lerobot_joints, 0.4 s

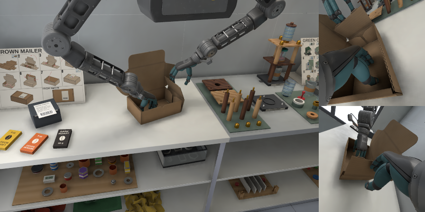R joints 27 62 -100 122 -6 -18 34, 184 -113 136, 4 10 -99, 31 95 11, 51, tips 15 14 124, 22 80 126, 4 79 126, -12 80 122. L joints 17 44 -101 100 158 24 -130, 136 78 17, -1 0 -100, -37 93 0, 51, tips 13 -12 124, 22 -78 125, 4 -79 124, -13 -80 122. Torso joints 609. Base. Camera -872 456 762, 77 -33 -55, -37 -93 5
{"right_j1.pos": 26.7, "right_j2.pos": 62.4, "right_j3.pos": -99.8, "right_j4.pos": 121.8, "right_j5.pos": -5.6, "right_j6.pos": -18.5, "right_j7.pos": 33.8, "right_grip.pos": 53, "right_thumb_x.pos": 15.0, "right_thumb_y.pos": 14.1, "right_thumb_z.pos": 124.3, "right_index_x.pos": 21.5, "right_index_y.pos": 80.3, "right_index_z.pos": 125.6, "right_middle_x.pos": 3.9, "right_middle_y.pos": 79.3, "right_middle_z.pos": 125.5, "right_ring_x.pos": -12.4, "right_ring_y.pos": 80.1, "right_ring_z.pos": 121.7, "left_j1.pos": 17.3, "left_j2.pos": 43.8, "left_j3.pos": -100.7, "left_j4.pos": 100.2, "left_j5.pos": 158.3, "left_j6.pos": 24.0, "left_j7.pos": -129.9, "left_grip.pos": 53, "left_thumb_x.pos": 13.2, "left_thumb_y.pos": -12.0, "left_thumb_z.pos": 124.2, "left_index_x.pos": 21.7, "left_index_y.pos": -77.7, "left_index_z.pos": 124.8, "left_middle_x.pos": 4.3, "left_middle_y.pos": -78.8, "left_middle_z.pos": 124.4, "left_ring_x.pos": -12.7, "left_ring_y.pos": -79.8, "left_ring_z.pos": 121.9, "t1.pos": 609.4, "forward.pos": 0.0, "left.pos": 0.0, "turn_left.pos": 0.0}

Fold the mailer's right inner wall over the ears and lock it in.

{"right_j1.pos": 49.1, "right_j2.pos": 53.8, "right_j3.pos": -121.4, "right_j4.pos": 119.2, "right_j5.pos": 12.4, "right_j6.pos": -14.7, "right_j7.pos": 17.4, "right_grip.pos": 53, "right_thumb_x.pos": 15.1, "right_thumb_y.pos": 14.0, "right_thumb_z.pos": 124.3, "right_index_x.pos": 21.4, "right_index_y.pos": 80.9, "right_index_z.pos": 125.8, "right_middle_x.pos": 3.9, "right_middle_y.pos": 78.9, "right_middle_z.pos": 125.1, "right_ring_x.pos": -12.4, "right_ring_y.pos": 80.0, "right_ring_z.pos": 121.6, "left_j1.pos": 15.3, "left_j2.pos": 43.2, "left_j3.pos": -98.9, "left_j4.pos": 97.4, "left_j5.pos": 155.5, "left_j6.pos": 22.5, "left_j7.pos": -128.4, "left_grip.pos": 38, "left_thumb_x.pos": 15.2, "left_thumb_y.pos": -18.9, "left_thumb_z.pos": 124.3, "left_index_x.pos": 20.5, "left_index_y.pos": -77.7, "left_index_z.pos": 125.7, "left_middle_x.pos": 4.1, "left_middle_y.pos": -79.4, "left_middle_z.pos": 124.7, "left_ring_x.pos": -12.7, "left_ring_y.pos": -79.9, "left_ring_z.pos": 121.9, "t1.pos": 608.0, "forward.pos": 0.0, "left.pos": -0.2, "turn_left.pos": 0.0}
